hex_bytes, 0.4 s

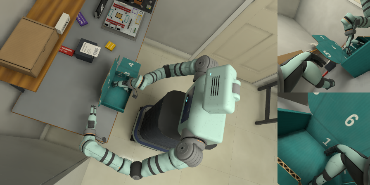R 90 1127 369, -4 100 -6, -94 -2 34, 81, tips 13 -11 103, 17 89 104, 4 89 105. L -64 1030 190, -1 74 67, 1 67 -74, 50, tips 13 -8 105, 18 -70 105, 4 -71 105. Base. Camera 1961, 18 94 29, 98 -19 0

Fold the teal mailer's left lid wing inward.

7FC7F68758008008000008008008008008008008008008009B87D67FB7FF7DF7E2618800800800800800800800800800800800800
